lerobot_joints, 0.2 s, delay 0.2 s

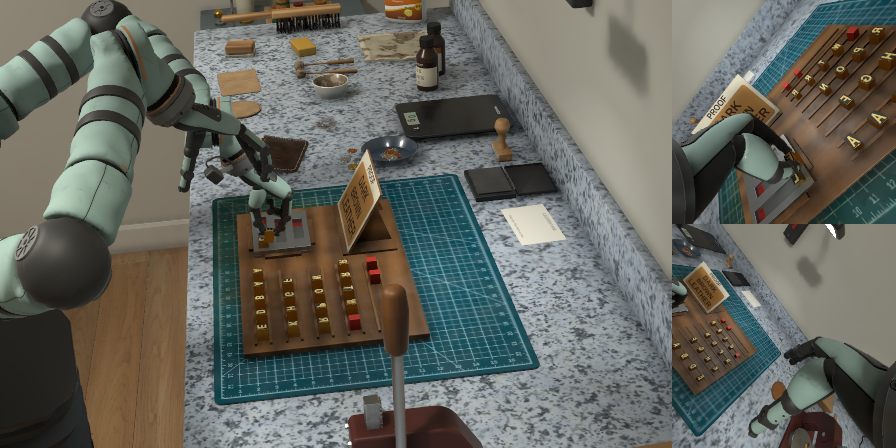R joints 116 83 -60 120 134 -116 103, 420 -206 326, 0 0 -100, 100 0 0, 81, tips 13 -10 103, 18 89 104, 3 90 105. L joints 110 55 -100 106 96 -67 90, 521 96 69, -16 3 -99, -97 17 17, 4, tips 13 -28 104, 13 -51 105, 6 -37 54. Torso joints 234. Base. Camera 260 -1457 952, 20 85 -49, 96 -27 -6
{"right_j1.pos": 115.6, "right_j2.pos": 83.5, "right_j3.pos": -59.6, "right_j4.pos": 119.7, "right_j5.pos": 134.5, "right_j6.pos": -115.7, "right_j7.pos": 102.9, "right_grip.pos": 100, "right_thumb_x.pos": 12.6, "right_thumb_y.pos": -10.3, "right_thumb_z.pos": 103.3, "right_index_x.pos": 17.8, "right_index_y.pos": 89.0, "right_index_z.pos": 104.3, "right_middle_x.pos": 3.4, "right_middle_y.pos": 89.6, "right_middle_z.pos": 105.3, "left_j1.pos": 110.2, "left_j2.pos": 54.9, "left_j3.pos": -99.8, "left_j4.pos": 106.5, "left_j5.pos": 95.7, "left_j6.pos": -67.3, "left_j7.pos": 89.9, "left_grip.pos": 5, "left_thumb_x.pos": 12.7, "left_thumb_y.pos": -27.7, "left_thumb_z.pos": 104.2, "left_index_x.pos": 13.0, "left_index_y.pos": -51.0, "left_index_z.pos": 105.4, "left_middle_x.pos": 5.8, "left_middle_y.pos": -37.4, "left_middle_z.pos": 54.4, "t1.pos": 234.0, "forward.pos": 0.0, "left.pos": 0.0, "turn_left.pos": 0.0}

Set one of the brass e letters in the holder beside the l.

{"right_j1.pos": 114.8, "right_j2.pos": 83.5, "right_j3.pos": -59.6, "right_j4.pos": 120.0, "right_j5.pos": 133.8, "right_j6.pos": -115.1, "right_j7.pos": 102.7, "right_grip.pos": 100, "right_thumb_x.pos": 12.6, "right_thumb_y.pos": -10.3, "right_thumb_z.pos": 103.3, "right_index_x.pos": 17.8, "right_index_y.pos": 89.0, "right_index_z.pos": 104.3, "right_middle_x.pos": 3.4, "right_middle_y.pos": 89.6, "right_middle_z.pos": 105.3, "left_j1.pos": 109.0, "left_j2.pos": 59.6, "left_j3.pos": -101.1, "left_j4.pos": 107.0, "left_j5.pos": 98.7, "left_j6.pos": -65.8, "left_j7.pos": 83.3, "left_grip.pos": 0, "left_thumb_x.pos": 13.7, "left_thumb_y.pos": -40.4, "left_thumb_z.pos": 99.6, "left_index_x.pos": 14.9, "left_index_y.pos": -38.8, "left_index_z.pos": 100.5, "left_middle_x.pos": 5.8, "left_middle_y.pos": -38.4, "left_middle_z.pos": 52.4, "t1.pos": 236.9, "forward.pos": 0.0, "left.pos": 0.0, "turn_left.pos": 0.0}
